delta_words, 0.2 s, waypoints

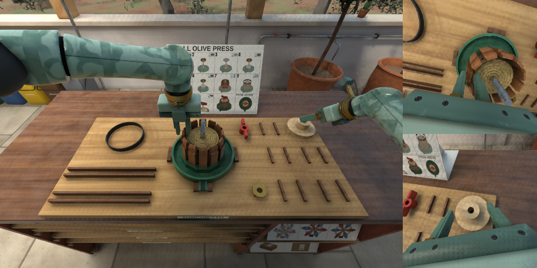R 421 437 486, -25 77 60, 92 0 38, 75. L -58 389 366, 0 100 0, 100 0 0, 20. Base. Head 0 48. Camera 552, 0 74 67, 100 0 0

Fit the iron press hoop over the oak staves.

R right 0 L left 13 up 15 away 5 B500500500
